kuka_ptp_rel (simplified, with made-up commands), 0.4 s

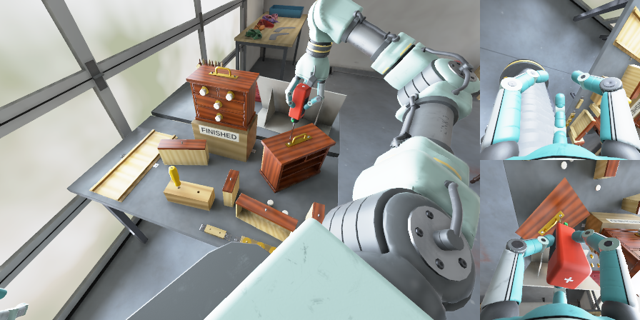R joints 111 83 -93 90 142 -134 53, 389 -570 1175, 4 1 -100, 100 7 4, 36, tips 0 -18 145, 26 15 146, -26 14 146. L joints 61 66 -60 136 105 -104 -88, 405 268 1050, 28 -14 -95, 95 -8 29, 43, tips 0 30 147, 26 -15 147, -26 -15 147. Torso joints 475. Base. Head -40 47. Camera 86 -53 1510, 52 -44 -73, -64 -77 0

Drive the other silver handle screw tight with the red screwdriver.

R: PTP_REL {A1 -1.60, A2 -0.03, A3 -0.19, A4 -0.39, A5 -1.39, A6 2.28, A7 -1.85}
R: GRIP(20.9)
R: SET_thumb({thumb_x 0.0, thumb_y -1.0, thumb_z 0.2})
L: GRIP(43.2)
